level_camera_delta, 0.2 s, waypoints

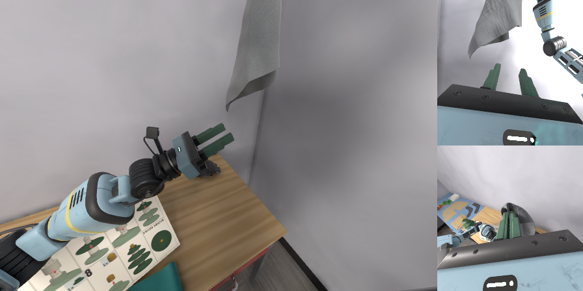R 110 -172 377, -86 36 36, 39 0 92, 2. L 12 173 304, 86 -39 33, 36 3 -93, 40. Base. Head -6 34. Camera 1452, 0 57 82, 100 0 0

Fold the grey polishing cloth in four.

R500500500500500500498 L494484493504502491500 B500500500
